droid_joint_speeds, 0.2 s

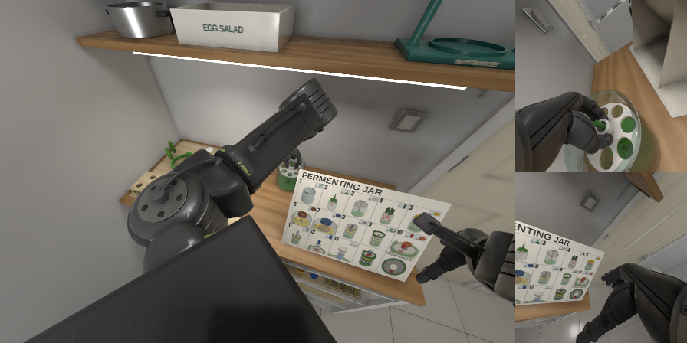R joints 135 22 -116 133 -101 68 -69, 402 -29 1217, 0 0 -100, 100 0 0, 81, tips 13 -10 103, 18 89 104, 3 90 105, -11 90 102, -24 88 86. L joints 99 12 138 80 -76 -65 -128, 511 434 978, -4 -5 -100, -88 47 1, 18, tips 12 -25 104, 20 -55 105, 5 -55 105, -8 -36 47, -19 -35 42. Torso joints 871. Base. Head 57 48. Camera 97 68 1539, 36 56 -75, 84 -54 0

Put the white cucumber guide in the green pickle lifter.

[0.00, 0.00, 0.00, 0.00, 0.00, 0.00, 0.00, 0.00, 0.000, 0.000, 0.000, 0.000, 0.000, 0.000, 0.000, 0.000, 0.000, 0.000, 0.000, 0.000, 0.000, 0.000, 0.000, 0.00, 0.00, 0.01, -0.01, 0.00, 0.01, 0.00, 0.96, 0.000, 0.000, 0.000, 0.000, 0.000, 0.000, 0.000, 0.000, 0.000, 0.000, 0.000, 0.000, 0.000, 0.000, 0.000, 0.000, 0.000, 0.000, 0.00, 0.00, 0.00]
